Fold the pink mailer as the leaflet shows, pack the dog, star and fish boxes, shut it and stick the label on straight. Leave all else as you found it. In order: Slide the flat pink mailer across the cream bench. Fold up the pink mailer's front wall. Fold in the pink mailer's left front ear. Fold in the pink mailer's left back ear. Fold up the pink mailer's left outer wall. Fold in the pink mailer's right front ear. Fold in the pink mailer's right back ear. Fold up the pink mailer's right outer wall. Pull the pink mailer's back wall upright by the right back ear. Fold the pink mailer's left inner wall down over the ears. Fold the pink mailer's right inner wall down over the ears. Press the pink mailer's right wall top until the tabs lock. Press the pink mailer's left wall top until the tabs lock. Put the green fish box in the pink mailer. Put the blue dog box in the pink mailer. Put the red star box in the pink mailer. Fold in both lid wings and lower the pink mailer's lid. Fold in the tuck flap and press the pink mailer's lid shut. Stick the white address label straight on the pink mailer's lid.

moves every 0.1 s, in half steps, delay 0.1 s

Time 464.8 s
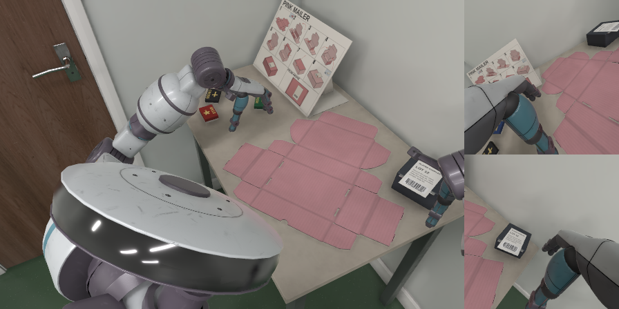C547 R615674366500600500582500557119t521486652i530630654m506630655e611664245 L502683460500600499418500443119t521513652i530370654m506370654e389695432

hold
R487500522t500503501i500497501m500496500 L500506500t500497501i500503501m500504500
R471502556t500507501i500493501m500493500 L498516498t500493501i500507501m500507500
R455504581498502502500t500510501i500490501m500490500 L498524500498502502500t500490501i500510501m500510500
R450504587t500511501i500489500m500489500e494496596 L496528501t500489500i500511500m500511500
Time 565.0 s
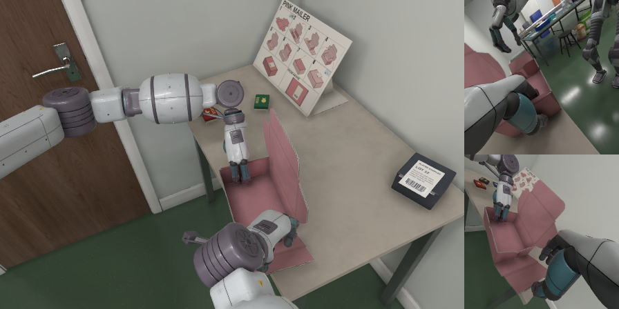C547 R511677341513599505563488577054t521521653i530596654m505596654e521633206 L490709423501600495476505597003t523451651i531428653m507427652e379644432

R510512472501538506500
R510514474501538504500e502506510
R512514476499538504500
R514512477499538506500
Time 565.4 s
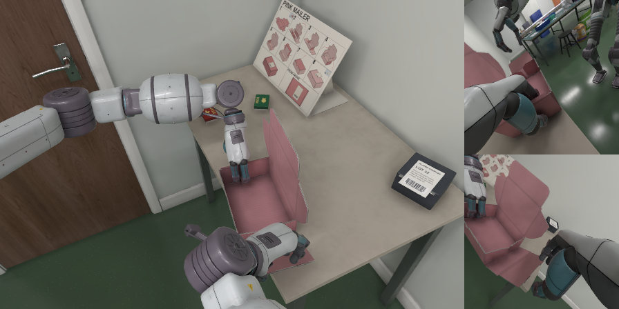C547 R512679334510599504582490557054t521521653i530596654m505596654e520635206 L490709423501600496476505597003t523451651i531428653m507427652e379644432

R516514477499540506500
R515514479501536506500
R508510487501522504500
R503504495
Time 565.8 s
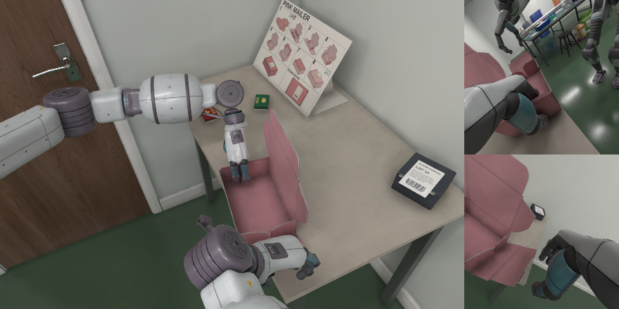C547 R515681330506600503594493533054t521521653i530596654m505596654e521638208 L490709423501600495476505597003t523451651i531428653m507427652e379644432

R500500502498502498500 Lt499476490i498518493m500513492
hold
R500502502
hold
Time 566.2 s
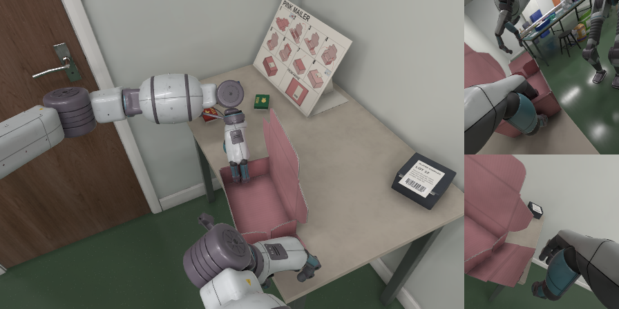C547 R515681329507600502595493532054t521521653i530596654m505596654e521638209 L490709423501600495476505597003t523451651i530428653m507427651e379644432

hold
R500500500
R498500498
hold
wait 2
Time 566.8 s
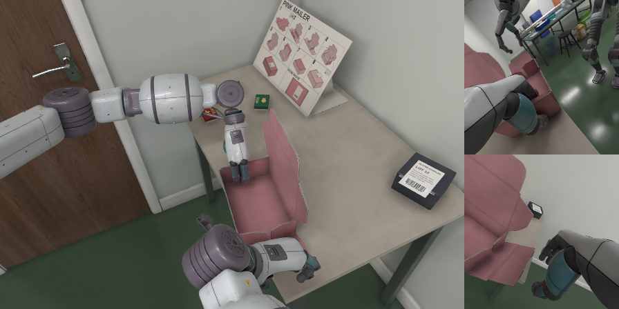C547 R515681329507600502595493532054t521521653i530596654m505596654e521638209 L490709423501600496476505597003t523451651i530428653m507427651e379644432

R502524498 Lt498479492i499516494
R501546496e494512489 Lt497486495i499511496m499510495
R501560496e494516487 Lt497491497i499507498m499506497
R502558500e494518491 Lt497497499i500503499m499502499
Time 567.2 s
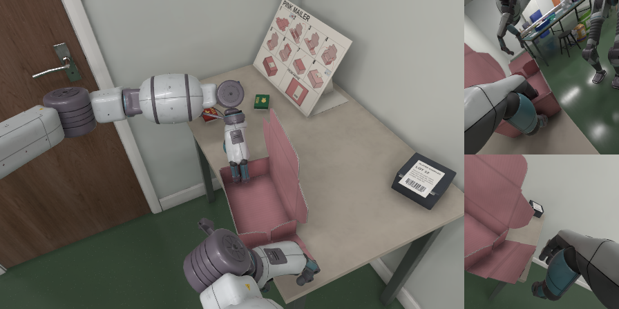C547 R515686328507600502595493532055t521521653i530596654m505596654e520640208 L489709423501600495476505597003t523451651i530428653m507428651e379644432

R500560502e493522495 Lt498500500i501500500m500500501
R499554504 Lt499501500i500499500m500499501
R498534502 Lt500502501m500498502
R500514500 Lt500503501i500499500m500498501
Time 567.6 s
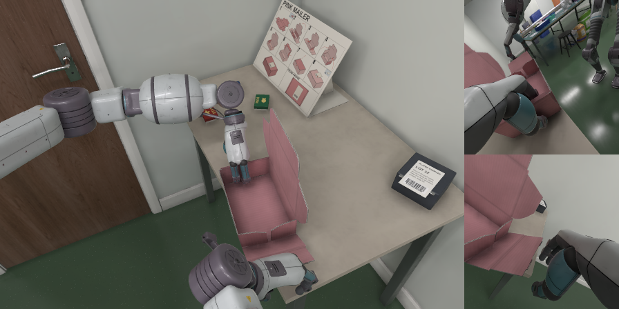C547 R515697328507600502595493532055t521521653i530596654m505596654e519644207 L490710423501600496477505597007t521453652i530426654m506426652e379644432

Lm500499501
hold
Lt501500500
Lt501500500
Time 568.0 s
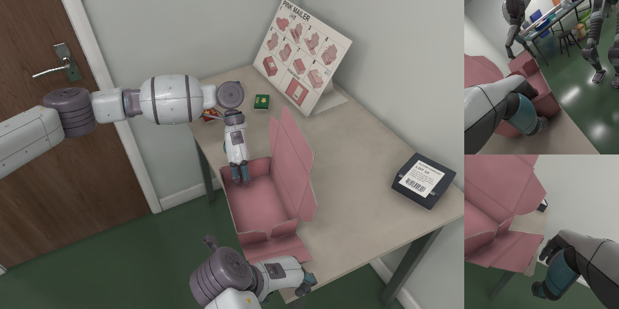C547 R515699328507600502595493532055t521521653i530596654m505596654e518645207 L490710423501600496476505597012t521456653i530425654m506424654e379645432

R500498502 L498500500
hold
L498500500m500499500
hold
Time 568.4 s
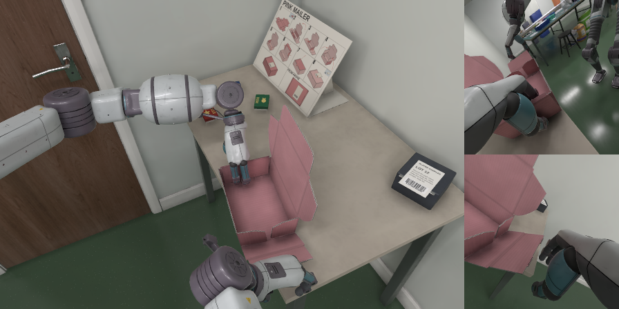C547 R515699329507600502595493532055t521521653i530596654m505596654e518645207 L489710423501600496476505597012t521457653i530425654m506424654e379645432

hold
hold
L500498502t501492498i499505499m500503500
L498494502t503479493i499513496m500507498
Lt504467486i499521492m501511496
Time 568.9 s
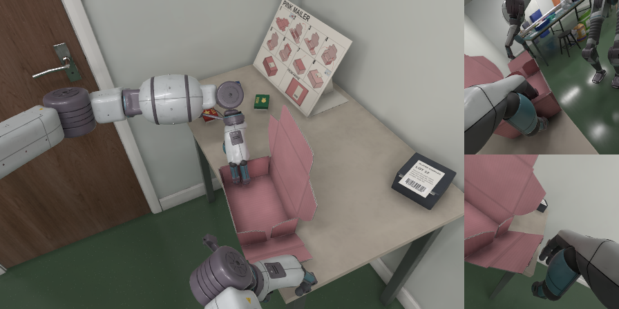C547 R515699329507600502595493532055t521521653i530596654m505596654e518645207 L489710423501600496476505597012t522457653i530425654m506423654e379645432

Lt504468485i500521491m501510495
Li500522491m501510496
Lt504470486
hold
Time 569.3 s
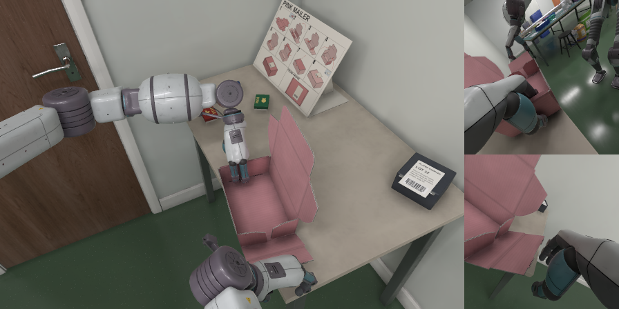C547 R515699329507600502595493532055t521521653i530596654m505596654e518645207 L489710423501600495476505597003t522451651i531428654m506427653e378644432

Li497521491
L500500502
hold
R488486512500492502500 L500502500
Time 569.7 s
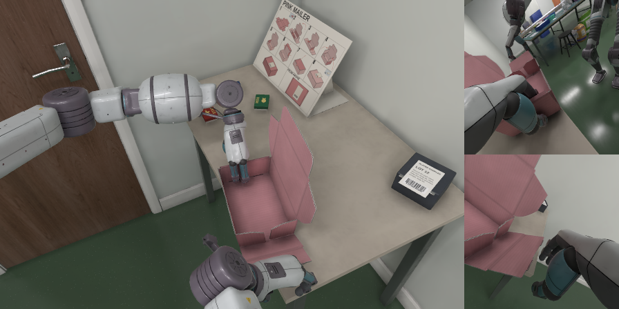C547 R515699329507600502595493532055t521521653i530596654m505596654e518645207 L489710424501600495476505597003t522451651i530428654m507427653e378644432

R469462535500478502500 L500504500
R462444553500466500500 L500506500
R471444556500462500500e515474528
R483450556502464500500e514472524
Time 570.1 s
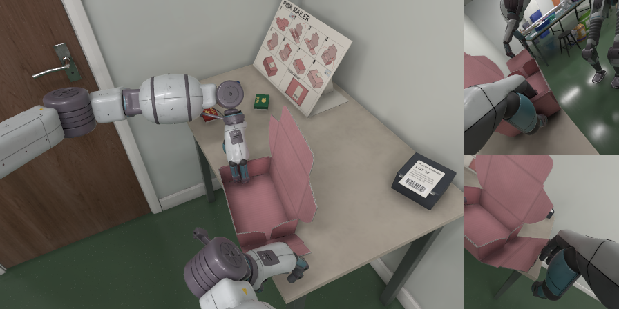C547 R510692335506600503589494544055t521521653i530596654m505596654e520643211 L489710424501600495476505597003t522451651i529428654m506427653e379645432

R491458558502464500500
R492466562500462502500
R490476564500462502500
R491486566502464502500 L500500500
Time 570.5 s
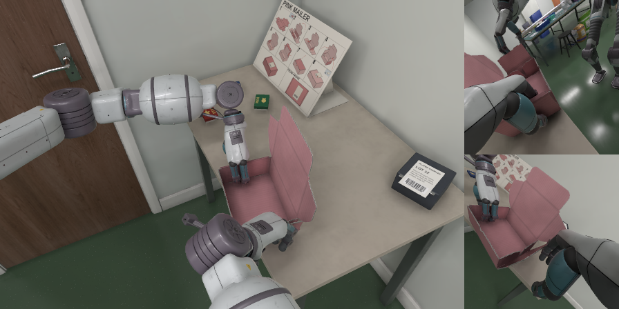C547 R507683347505600504574494566055t521521653i530596654m505596654e523639217 L489710424501600495476505597003t522451651i529428654m506427653e379645432

R492496564502464500500
R494504562502464500500e505496530
R498512561502462502500
R501516553502462502500i500500501
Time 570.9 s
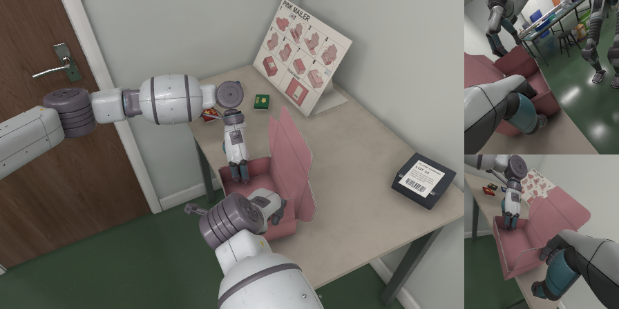C547 R505682360504600505555494584054t521521653i530595654m505596654e524638225 L489710424501600495476505597003t522451651i529428654m506427653e379645432

R502520536502464502500i501501501
R504520524502464500500
R507524517502464500500i501504500
R509526515502464502500e502494498
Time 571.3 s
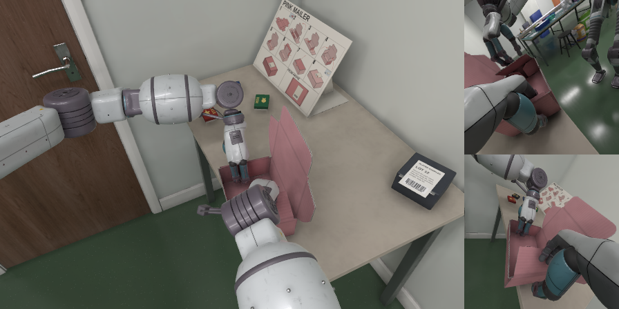C547 R506685369502600506530494595053t521521653i530592655m505596654e524638228 L489711424501600495476505597003t522451652i529428653m506427653e379645432

R508528513502464502500i501505500e502494500
R510526513502462502500i501504501
R510530511500462500500
R511530508500464500500
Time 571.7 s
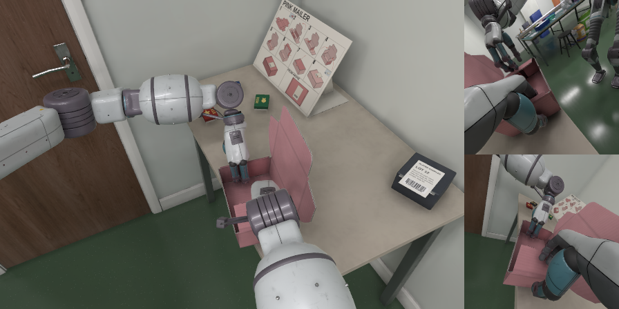C547 R507691372500600507504493600055t521521653i530596655m505596654e525638229 L489711424501600495476505597003t522451651i529428653m506427653e379645432

R511534506500464500500i500502500
R509528505500472500500i499500500
R505520503i499498500m500503502
R502510500498496500500
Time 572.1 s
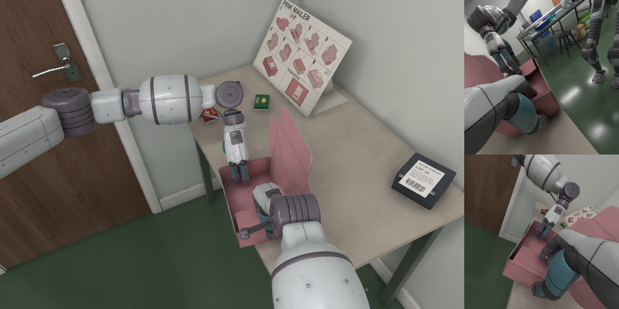C547 R509696373499600507480492598055t521520653i531598655m505594653e524639231 L489710424501600495476505597003t522451652i529428653m506427653e379645432

R500504498m501502502
Ri500499499 Lt505470486m500510495
hold
hold
L500498500
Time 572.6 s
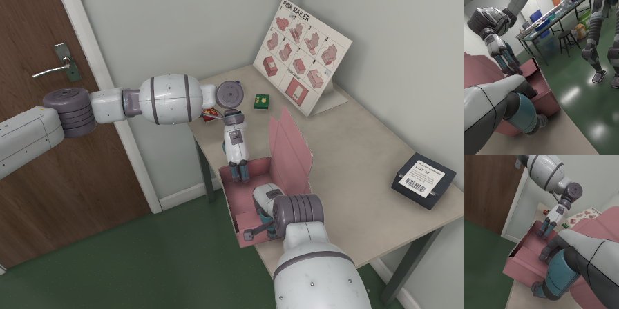C547 R509697374499600507478493597055t521520653i530595654m506597655e524640232 L489710424501600495476505597003t522451651i529428653m506427653e379645432

hold
hold
Rm499500499
L502500500
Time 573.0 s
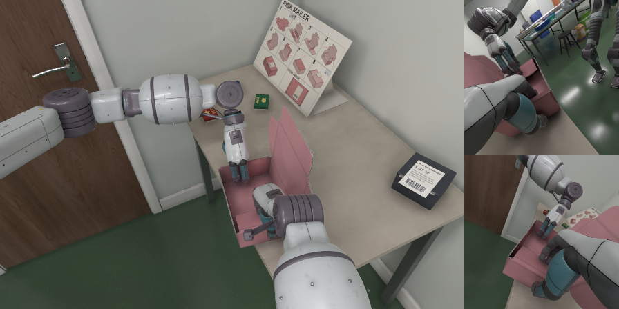C547 R509697374499600507478493597055t521520653i530595654m506596655e524640232 L489710423501600495477505597003t522451651i529428653m506427653e379645432

R500506500i500501500
R502520500500500502500
R504534497
R504534497498500500500m500500501
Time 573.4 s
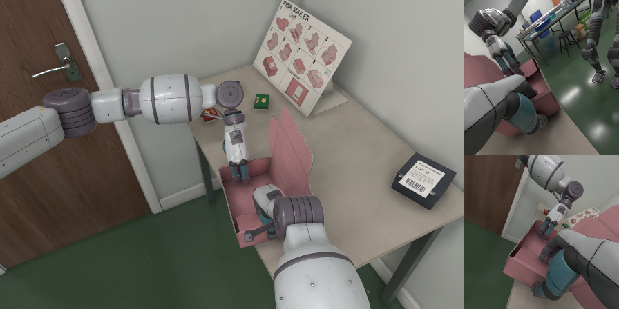C547 R509699374498600508478492597055t521520653i530596654m505596654e524641232 L489710423501600495477505597003t522451651i529428653m506427653e379645432

R502524500t500501501i500499501m500501501
R500512500t500501500
R501510496502500500500e499498496
R501510496
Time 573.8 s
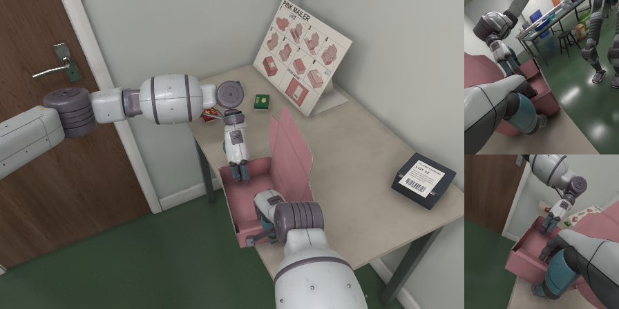C547 R510703373498600507478493597055t521521653i530596655m505597655e524643232 L489710423501600495477505597003t522451651i529428653m506427653e379645432

R501512496i500500499
R500512498500500502500
R500510498
R501510496
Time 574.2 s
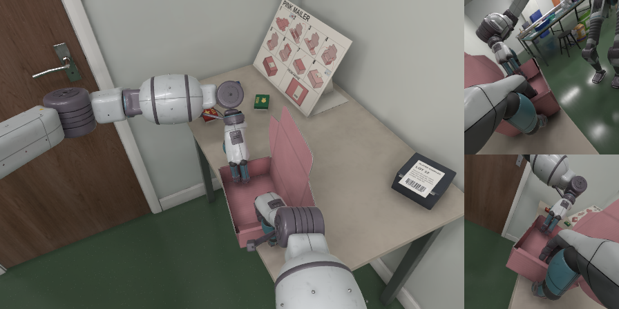C547 R510705373497600509478491597055t521522653i530596654m505597655e523643231 L489710423501600495477505597003t522451651i529428653m506427653e379645432

R501510496
R501510496
R501510496498500498500
R501508496
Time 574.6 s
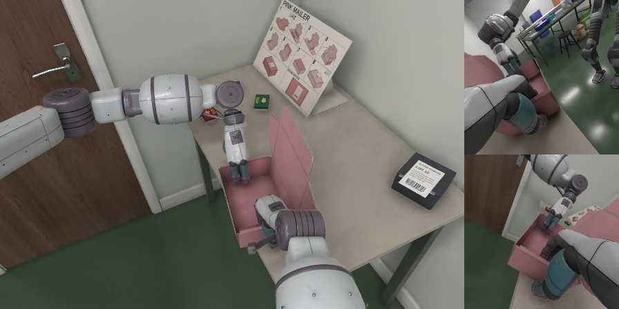C547 R510707372497600508478491597055t521522653i530596654m505597655e523644230 L489710423501600495477505597003t522451651i529428653m506427653e379645432

R499506496496500499500
R499506496
R502504498496500499500
R502504498
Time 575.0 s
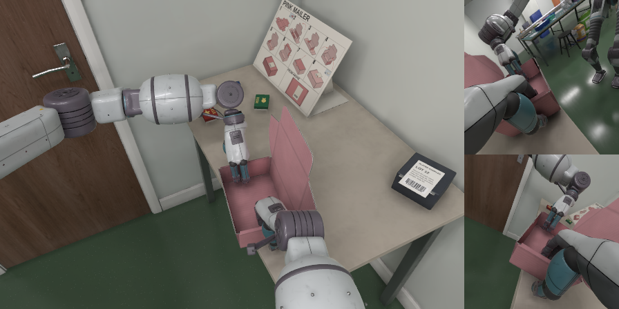C547 R510708371498600506478493597055t521522653i530596654m505597655e523644230 L489710423501600495477505597003t522451651i529428653m506427653e379645432

R502502498496500499500
hold
hold
hold
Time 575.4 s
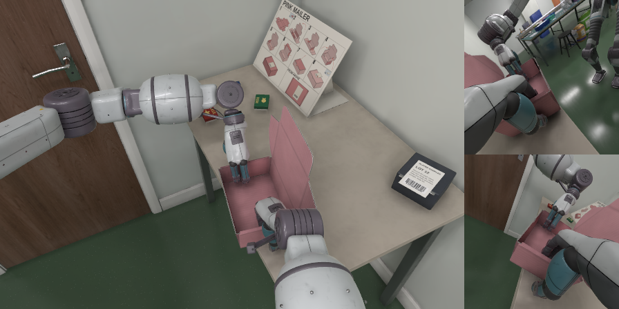C547 R510708371499600504478496597055t521522653i530596654m505598655e523644231 L489710423501600495477505597003t522451651i529428653m506427653e379645432

hold
hold
hold
hold
hold
hold
hold
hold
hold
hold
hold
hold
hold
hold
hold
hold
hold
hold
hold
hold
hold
Li500520492m500511494
hold
hold
hold
hold
hold
hold
hold
hold
hold
hold
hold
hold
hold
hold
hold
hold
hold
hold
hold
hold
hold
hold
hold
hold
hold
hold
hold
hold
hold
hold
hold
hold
Lt504471487
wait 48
Rt500503500i500497500m500498499
Rt500505500i500496500
Ri500496500m500497499
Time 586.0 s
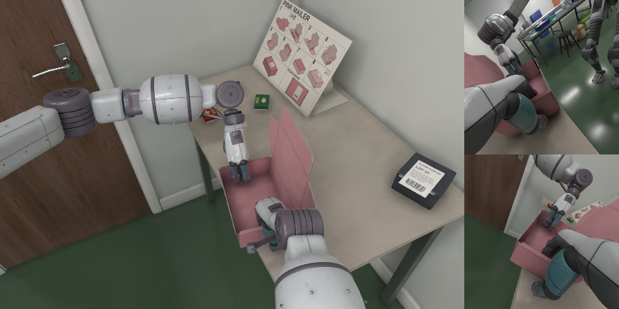C547 R511708371499600504478496597055t521522653i530596654m505597655e523644231 L489710423501600495477505597003t521451651i529428654m505427653e379645432

Rt500504500i500496500
Rt500503500i500496500m500497500
Rt500503500i500496500
Ri500496500m500497500
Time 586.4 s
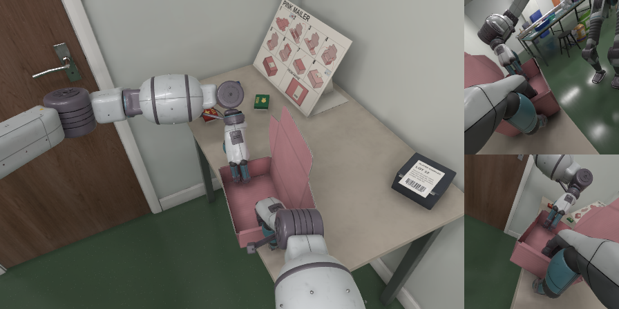C547 R511708371499600504478496597047t522527653i530594654m505595654e523644231 L489710423501600495477505597003t521451651i529428654m505427653e379645432

Rt500503500i500495500
Rt500503499i500495499m500497500
Rt500504499i500494499m500497500
Rt500505499i500494499m500496500
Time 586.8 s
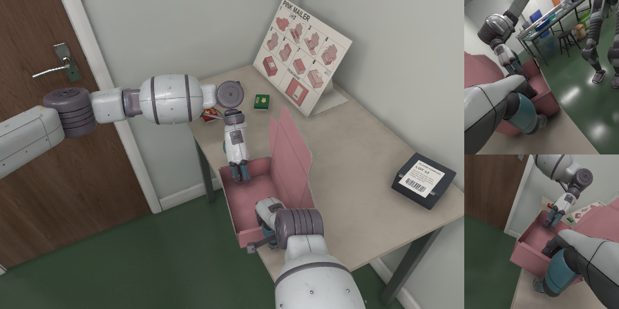C547 R511709371499600504478496597041t522530653i530591655m505592654e523644231 L489710423501600495477505597003t521451651i529428654m505427653e379645432

Rt500505499i500494499
Rt500505499i500494499m500497499
Rt500505499i500493499m500497499
Rt500505499i500493499m500496499 Lt503471487
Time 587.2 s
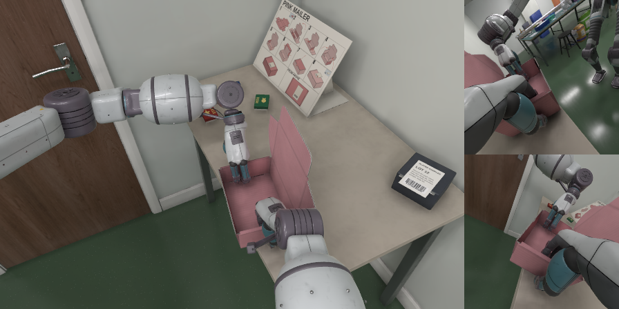C547 R511709371499600504478496597032t522536651i530587654m505589654e523644231 L489710423501600495477505597003t521451651i529428654m505427653e379645432

Rt500505500i499493499
Rt500505500i499493499m500497500
Rt501506499i500492499m500496500
Rt501507498i500491498m500496499
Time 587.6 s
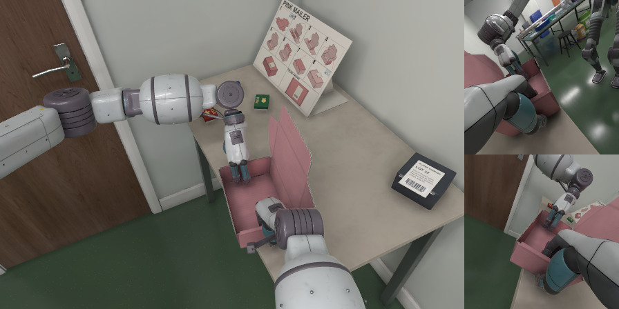C547 R511709371499600504478496597023t522541651i530583654m505585653e523644231 L489710423501600495477505597003t521451651i529428654m505427653e379645432

Rt501508498i500490498m501495499
Rt501509498i500491498
Rt501509498i500491498m500496500
Rt501510497i500491498m500496500
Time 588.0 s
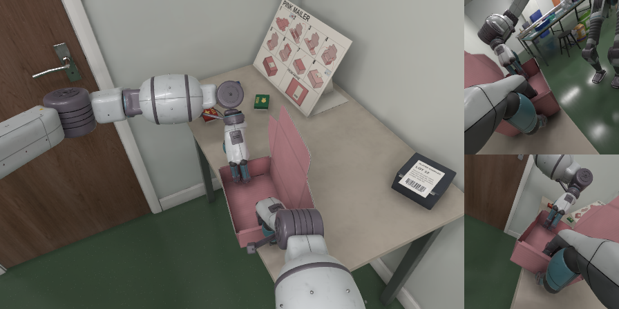C547 R511709371499600504478496597016t522544651i530579654m506581653e523644231 L489710424501600495476505597003t521451652i529428654m505427653e379645432

Rt501511497i499490498m500496500
Rt501513496i499489497m500496499
Rt501514496i500489497m500496499
Rm500496499
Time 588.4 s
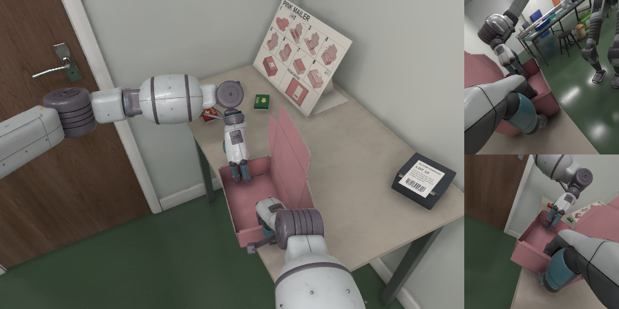C547 R511709370499600504478496597012t522545651i529577654m506578653e523644231 L489710424501600495476505597003t521451652i529428654m505428653e379645432

Rt501506499i500495499m500498500
Rt500499500i499500500m500501500
Ri499501500
Rt500499499m500501499
Ri500500499m500501499
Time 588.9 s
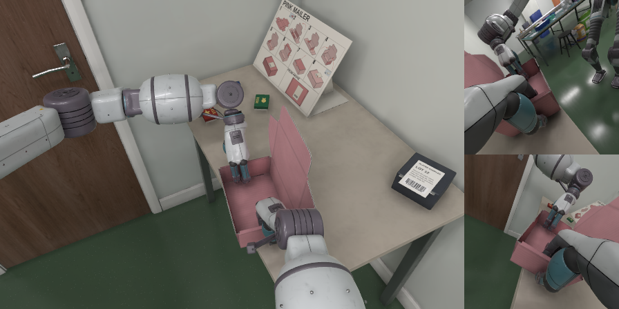C547 R511708371499600504478496597016t522543652i529578654m506579654e523644231 L489710423501600495476505597003t521451652i529428654m505427653e379645432

Ri500500499
Rm500501500
hold
R495502497
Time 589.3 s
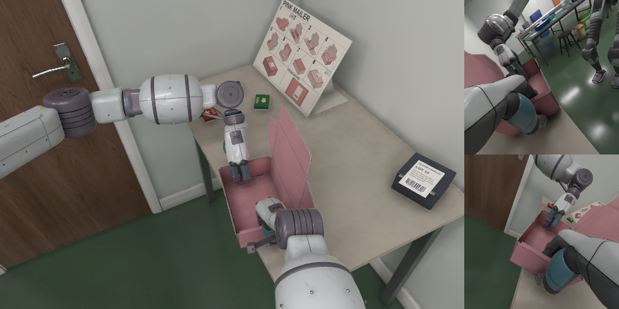C547 R511709371499600504478496597019t522542651i529580654m506581653e523644231 L489710423501600495476505597003t521451652i529428654m505427653e379645432

R491504493498502500500t500495502i501501500m500502501
R491504493496502499500t501508498i500492498m500497499
Rt502522493i500483495m500492498
Rt504532487i500477492m501489496
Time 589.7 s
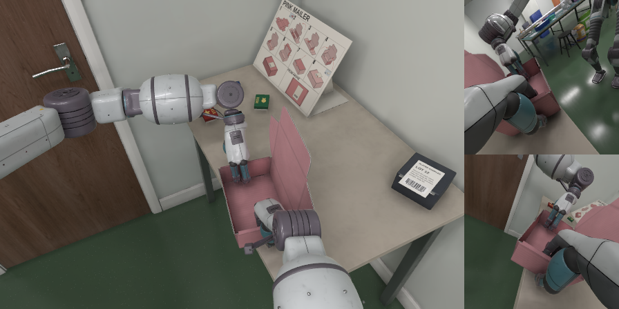C547 R509709370499600503479497598021t522540652i530581654m506582654e523644231 L489710423501600495477505597003t521451651i529428654m505427653e379645432

Ri500481493
Rt503526489i500480493m500492498
Ri499480493m500492498
Rt503526489
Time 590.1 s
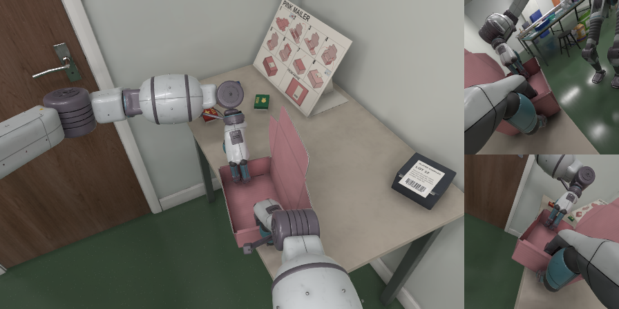C547 R509709369499600502479498598008t522548650i530575653m506576652e523643231 L489710424501600496477505597003t521451652i529429654m505427653e379645432

Rt503528488i499479492m500491497
hold
R502498498511500502500
R503498491525504506500
R502498489525504506500
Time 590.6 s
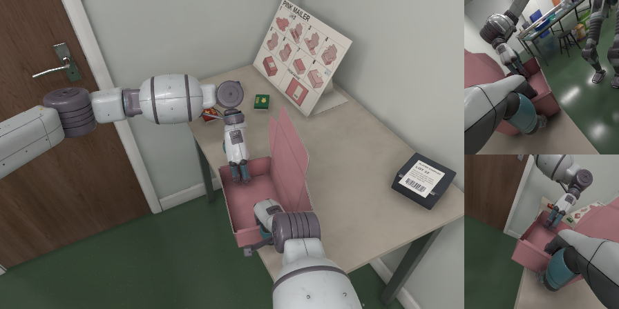C547 R509709370498600507479493597007t522548650i530575653m505575653e523644229 L489710424501600495477505597003t521452652i529429654m505427653e379645432

Ri499478492m501490496
R500498500
hold
hold
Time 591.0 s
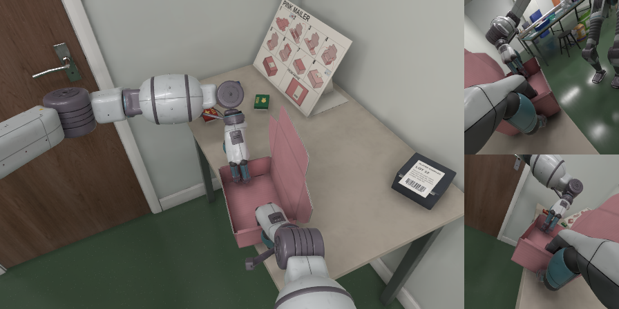C547 R509709369497599516480484597006t522549650i529575654m506576654e521647223 L489710423501600495477505597003t521451652i529429654m505427653e379645432

hold
hold
R500500498
R500500498
